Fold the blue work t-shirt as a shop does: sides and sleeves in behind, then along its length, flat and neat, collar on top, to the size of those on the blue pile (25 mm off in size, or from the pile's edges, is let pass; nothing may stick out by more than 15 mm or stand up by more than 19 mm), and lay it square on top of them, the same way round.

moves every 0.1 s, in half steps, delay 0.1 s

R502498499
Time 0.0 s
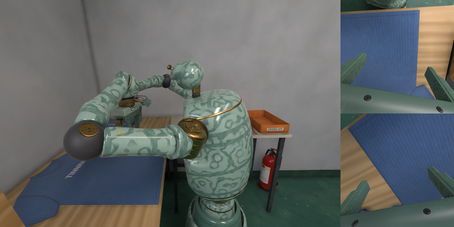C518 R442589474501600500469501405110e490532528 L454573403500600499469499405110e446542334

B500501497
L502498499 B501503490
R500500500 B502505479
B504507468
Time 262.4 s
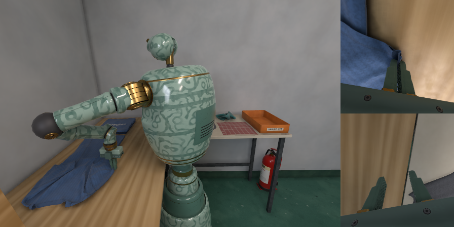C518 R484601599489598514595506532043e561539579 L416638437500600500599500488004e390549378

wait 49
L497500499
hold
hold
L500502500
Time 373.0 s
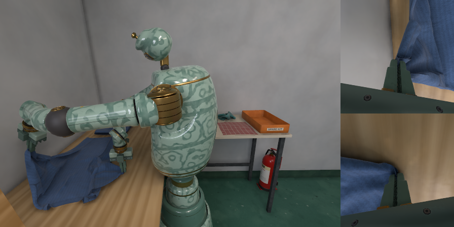C518 R431639429500600500599500514003e422566500 L332592416456589513584546469004e414540364

R503502501
R505502502
hold
hold
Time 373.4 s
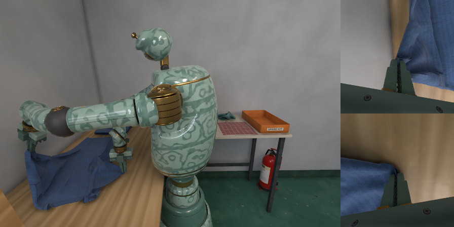C518 R431639430500600500599500514003e422566499 L332592416456589513584546469004e414540364

R503502501
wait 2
R504492500500500500500
R504480500498500501500
R503462501
R502446499497502499500
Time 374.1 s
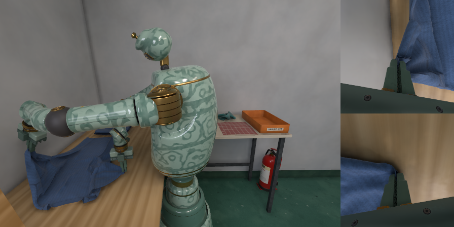C518 R432637430500600500599500514003e421565500 L332592416456589513584546469004e414540364

R504430498496504500500
R504420498496504500500
R501416497496502500500e487450509
R501414497496502500500
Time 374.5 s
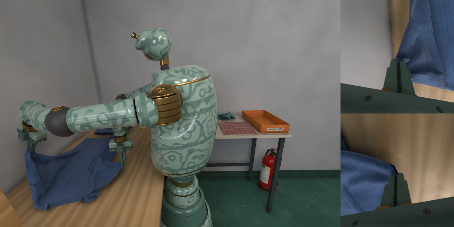C518 R432623430500600497599501512003e418556502 L332592416456589513584546469004e414540364

R498410496496504500500
R493402495496504502500
R488398493496502502500
R480400492496502502500
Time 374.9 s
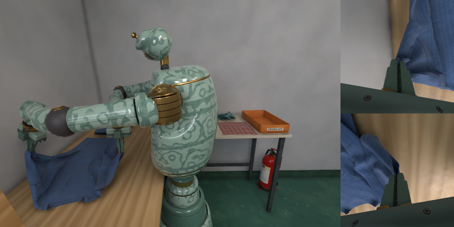C518 R431604429499600493600502510003e416543503 L332592416456589513584546469004e414540364

R475414490496502502500e498442501
R471432490497502504500e500460500
R461460488497504504500
R449482487496504504500
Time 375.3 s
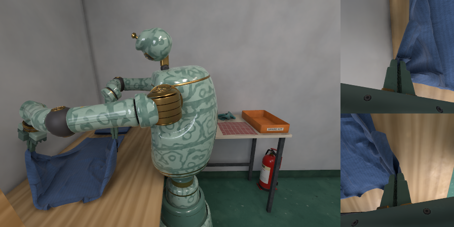C518 R426587427497600491600504508003e415530503 L332592416456589513584546469004e414540364

R432500484496504506500
R417508481496504506500
R412512481495502509500
R417516481495500512500
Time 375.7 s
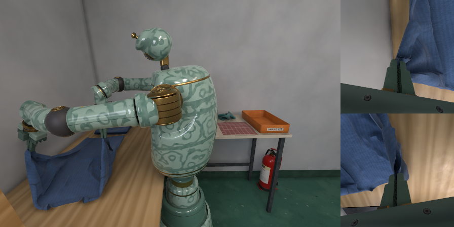C518 R412585424493599489600508505003e415531502 L332592416456589513584546469004e414540364

R420524484495498513500
R421532485495496513500
R424540486495494513500
R428544484495494513500
